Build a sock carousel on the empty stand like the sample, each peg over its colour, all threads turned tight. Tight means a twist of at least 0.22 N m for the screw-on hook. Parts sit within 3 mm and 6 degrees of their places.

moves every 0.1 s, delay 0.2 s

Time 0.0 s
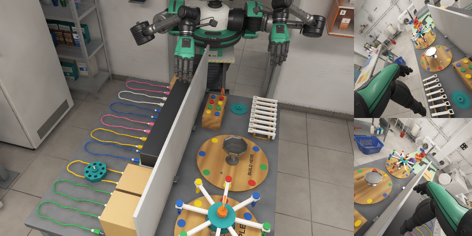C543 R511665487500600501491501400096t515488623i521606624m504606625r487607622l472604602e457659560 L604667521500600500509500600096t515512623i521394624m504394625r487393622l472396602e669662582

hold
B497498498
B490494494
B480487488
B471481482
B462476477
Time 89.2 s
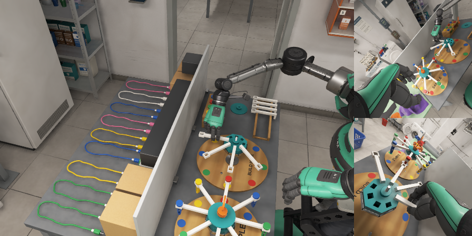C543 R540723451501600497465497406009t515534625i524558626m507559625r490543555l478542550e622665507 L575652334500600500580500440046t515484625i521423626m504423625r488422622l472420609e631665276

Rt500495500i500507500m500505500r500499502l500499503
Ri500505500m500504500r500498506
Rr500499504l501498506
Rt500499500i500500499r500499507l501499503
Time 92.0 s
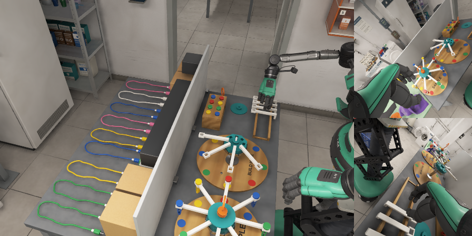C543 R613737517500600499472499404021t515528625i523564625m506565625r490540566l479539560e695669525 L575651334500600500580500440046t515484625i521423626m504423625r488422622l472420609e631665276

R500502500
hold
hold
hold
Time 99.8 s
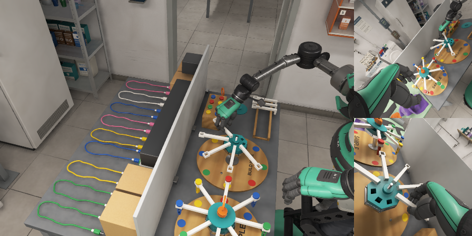C543 R551723463498600498413498450011t515534625i524560625m506560626r490543556l478541551e644667522 L575652334500600500580500440046t515484625i521423626m504423625r488422622l472420609e632664276

Rt500495500i500503500r500499503l500499503
Rr500498507l501498506
Rr500499504l500499504
R501494500
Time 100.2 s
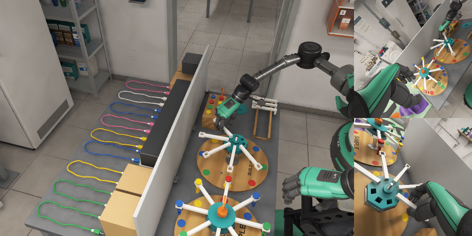C543 R551723463498600498413498450019t515530625i524565625m506564626r490542558l478541552e644667522 L575652334500600500580500440046t515484625i521423626m504423625r488422622l472420609e632664276

R502484502i499500500r500500502l500500502
R509478509500499500500
R521480520500497500500r500500502
R533486531500493500500r500500502l500500501
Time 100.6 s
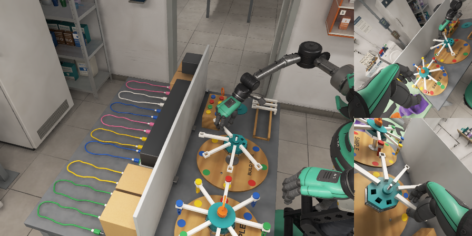C543 R551720464498600498413498450021t515529625i524565625m506565626r490541563l478540557e644666522 L575652334500600500580500440046t515484625i521423626m504423625r488422622l472420609e632664276

R541493539500490499500l500500501
R544498542501487499500
R545501543501485499500r500499501l501500501
R544504543501484499500
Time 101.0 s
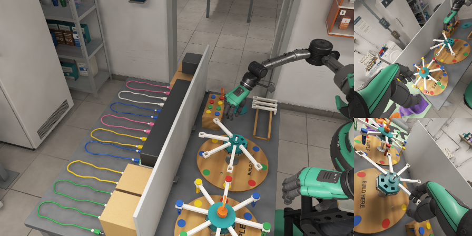C543 R563714475498600498418497443021t515529625i523565625m506565626r490541565l478540559e659666527 L575652333500600500580500439046t515484625i521423626m504423625r488422622l472420609e632664276

R544508542500483499500
R544513541500483499500
R543518541501482499500
R541523541501483499500
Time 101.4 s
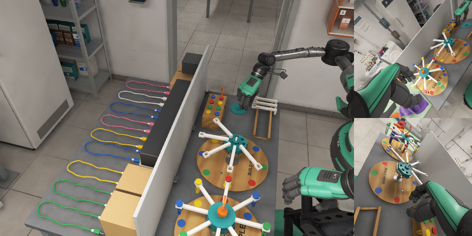C543 R583716495499600499435498424021t515529625i523565625m506565626r490540566l479540559e682668528 L575652333500600500580500440046t515484625i521423626m504423625r488422622l472420609e632664276

R540526540501483498500
R540527539501484498500
R540528538501485499500
R537528535500488499500e511503497
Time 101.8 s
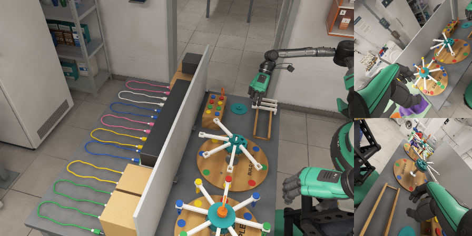C543 R600725511500600500455500411021t515529625i523565625m506565626r490540566l479540559e691668526 L575652334500600500580500440046t515484625i521423626m504423625r488422622l472420609e632664276

R532526531500491499500e507504498
R523524523501493499500e503503499
R513521513501496500500e499501500
R506516505e497501500
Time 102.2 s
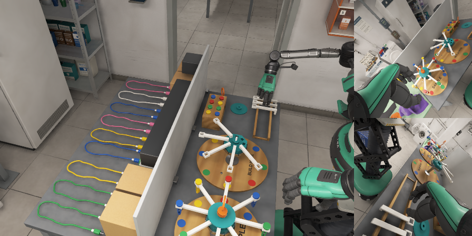C543 R615736525500600500469500405021t515529625i523565625m506565626r490540566l479540559e695669525 L575652334500600500580500440046t515484625i521423626m504423625r488422622l472420609e631665276

Re498501500
R500501500
hold
hold
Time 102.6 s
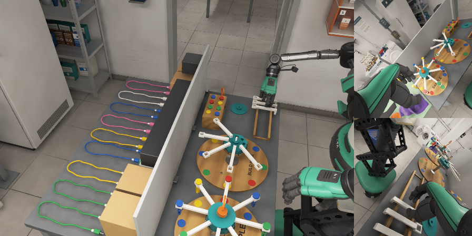C543 R617742528500600500472500404021t515529625i523565625m506565626r490540566l479540559e695669525 L575651334500600500580500440046t515484625i521423626m504423625r488422622l472420609e631665276

R499506500
R499512500
R499517500
R500518500
R500512500
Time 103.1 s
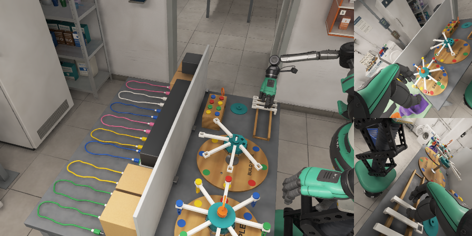C543 R617745527500600500472500404021t515529625i523565625m506565626r490540566l479540559e693669525 L575652333500600500580500440046t515484625i521423626m504423625r488422622l472420609e631665276

hold
R500500500
hold
Rt500504500i500498500m500496500
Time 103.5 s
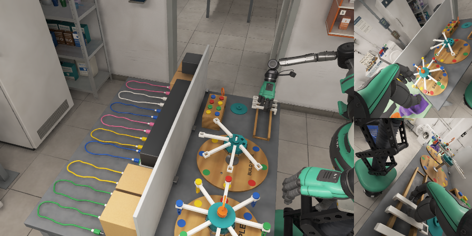C543 R617749527500600500471500404021t515529625i523565625m506565626r490540566l479540559e692670526 L575652334500600500580500440046t515484625i521423626m504423625r488422622l472420609e631665276

Rt500506500i500496500m500494500
Rt500506500i500496500
Rt500506500i500495500m500494500
Rt500506499i500495500m500494499
Rt500501499i500495500m500499499
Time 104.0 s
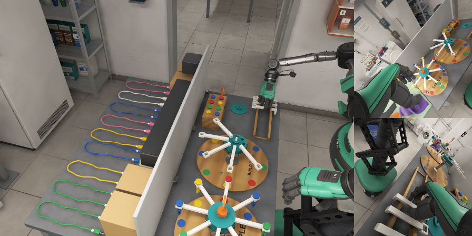C543 R617749528500600500471500404011t515534625i523561625m506560626r490540566l479540559e692670526 L575652334500600500580500440046t515484625i521423626m504423625r488422622l472420609e631665276

Rt500507498i500498499m500497498
Rt501516495i499495498m500493497r500501498l500500498
Rt503524491i498492496m499489495r500500497
Rt503524490i498490496m499488494l500500497
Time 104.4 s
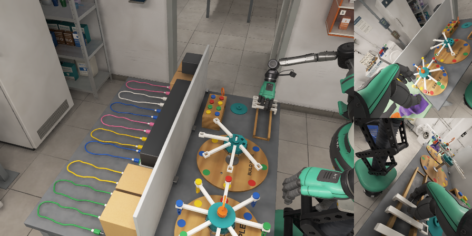C543 R617749527500600500471500404009t515534625i524558626m506558626r490540566l479540559e692670526 L575652333500600500580500440046t515484625i521423626m504423625r488422622l472420609e631665276

R500498500i498489496m499487494r500500497
R500489500r500500497l501501498
R499478499l501501498
R495467493500502500500t502522491r500500497l500501498
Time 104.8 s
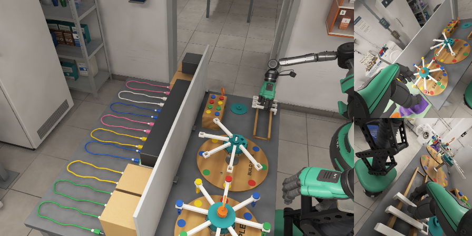C543 R617749528500600500471500404006t515537624i523559625m506558626r491540562l479540556e693670525 L575652334500600500580500440046t515484625i521423626m504423625r488422622l472420609e631665276

R489460486500506500500
R481459476499515500500r499500497l500500498
R474461468499523500500
R470464462499529500500r500501498l500501498
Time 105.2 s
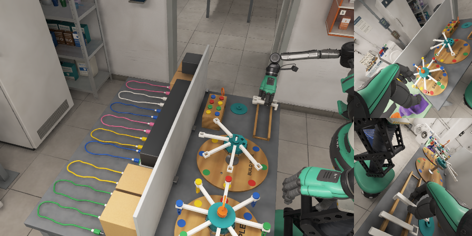C543 R613735524500600500466500406006t515537624i523559625m506558626r491540559l479541554e696668524 L575652334500600500580500440046t515484625i521423626m504423625r488422622l472420609e631665276

R469467460499532501500
R469470461499534501500
R469473462499534501500r499501499l500500499
R469476462499535501500
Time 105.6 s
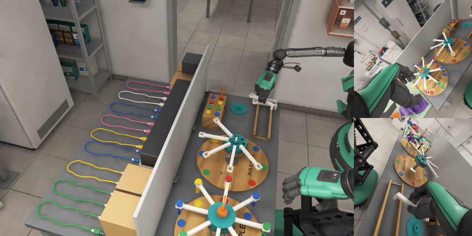C543 R603722510500600500435500424006t515537624i523559625m506558626r490541557l478542552e699667524 L575652334500600500580500440046t515484625i521423626m504423625r488422622l472420609e631665276

R468480461499535502500
R467486458499535502500r500502499
R465491456499534502500
R462495454499533502500e429507507
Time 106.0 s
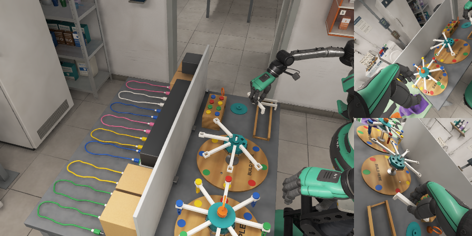C543 R590712494499600500407499464006t515537624i523559625m506558626r490541556l478542551e694667525 L575652334500600500580500440046t515484625i521423626m504423625r488422622l472420609e631665276

R461498454500532501500e418506501
R465503458500527501500e420506492
R472509465500520501500e434507486
R483515478500512500500e460507489
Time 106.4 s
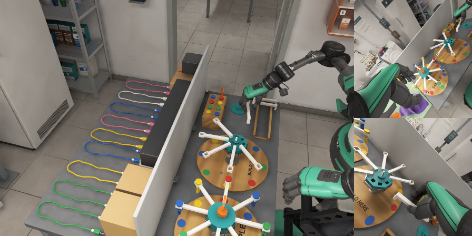C543 R573709473497600501401497514006t515537624i523559625m506558626r490543556l478542551e659670527 L575651334499600500580500440046t515484625i521423626m504423625r488422622l472420609e631665276

R492516489500506500500e480506493
R498512497
hold
hold
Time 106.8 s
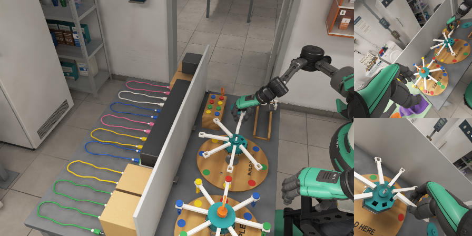C543 R567714465497600501404497529006t515537624i523559625m506558626r490543556l478542551e648672523 L575652333500600500580500439046t515484625i521423626m504423625r488422622l472420609e631665276

hold
R499501499501495500500
R499502499502491501500
R499502500501492501500
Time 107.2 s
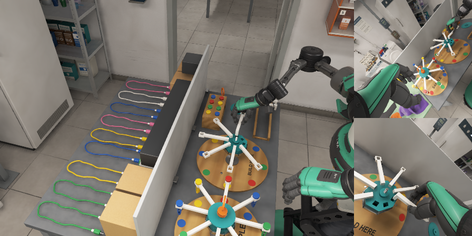C543 R567716465497600501404497529006t515537624i523559625m506558626r490543556l478542551e648673523 L575652333500600500580500440046t515484625i521423626m504423625r488422622l472420609e631665276

R500503500
R500505500t501522491
R500507500
R500505500
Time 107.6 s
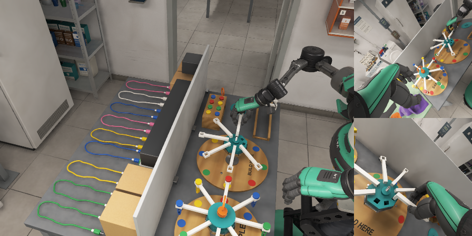C543 R566717465496600502402495520006t515537624i523559625m506558626r490543556l478542551e649673524 L575652334500600500580500440046t515484625i521423626m504423625r488422622l472420609e631665276

hold
hold
hold
R501504500499501500500
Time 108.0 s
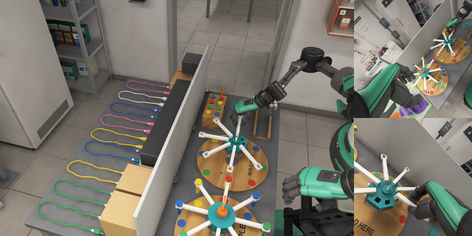C543 R566719465496600502402495520006t515537624i523559625m506558626r490543556l478542551e650674524 L575652334500600500580500440046t515484625i521423626m504423625r488422622l472420609e631665276

R501508500498502500500
R500510500
R500509500
R500506500
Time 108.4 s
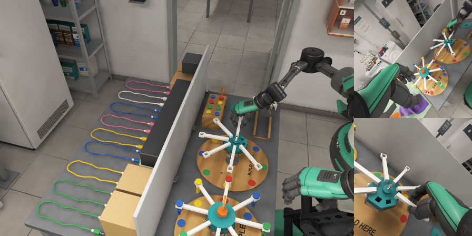C543 R566721465496600501403496522006t515537624i523559625m506558626r490543556l478542551e650675524 L575652333500600500580500440046t515484625i521423626m504423625r488422622l472420609e631665276

hold
hold
hold
Rt500511496i499494498m500493497
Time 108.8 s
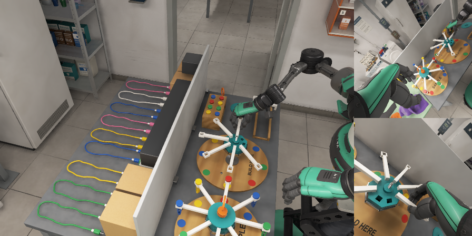C543 R566723465496600500403496522006t515537624i523559625m506558626r490543556l478542551e650676524 L575652333500600500580500440046t515484625i521423626m504423625r488422622l472420609e631665276

Rt499500500i500499500m500499500
Rt500499500i500501500m500501500
Rt500499500i500502500m500502500
Rt500499500i500503500m500503500
Rt500498500i500503500m500503500
Rt500494500i500505500m500505500r500498504l500499503
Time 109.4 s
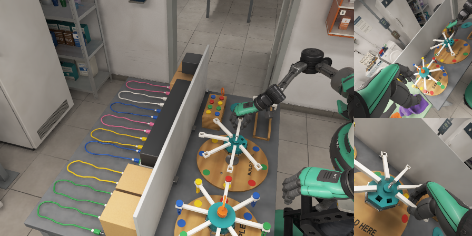C543 R566723465496600500403496522010t515534625i523560625m506559626r490543556l478542551e650676524 L575652333500600500580500440046t515484625i521423626m504423625r488422622l472420609e631665276

Rt500495500i500503500m500504499
Ri500501500r500498507l501498506
hold
R501493501r500500504l500500503
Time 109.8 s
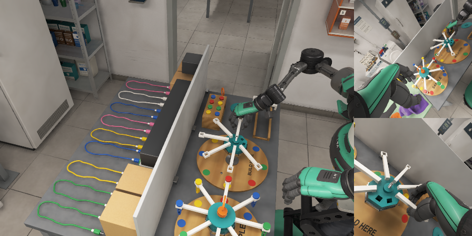C543 R566723465496600500403496522020t515529625i523565625m506565626r490541559l478541554e650676524 L575652334500600500580500440046t515484625i521423626m504423625r488422622l472420609e631665276

R503483503r500500502l500500502
R510477513500496500500r500500502
R521480528500490500500r500500502
R531488542500482500500l501500501
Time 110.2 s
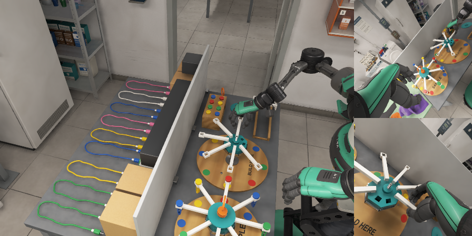C543 R567720465496600500403496522021t515529625i523565625m506565625r490541564l478540558e651675524 L575652334500600500580500440046t515484625i521423626m504423625r488422622l472420609e631665276

R538495550500475499500
R540502552500471498500
R537507549500469499500
R533510546501468499500
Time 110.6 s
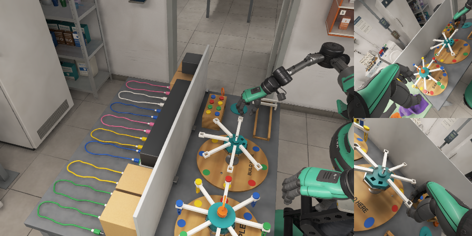C543 R580714483497600499400497493021t515529625i523565625m506565625r490541566l479539559e684669527 L575651334500600500580500439046t515484625i521423626m504423625r488422622l472420609e631665276

R531514544501468499500
R531518544500467499500e518501495
R533522545500465499500
R535524547501464499500
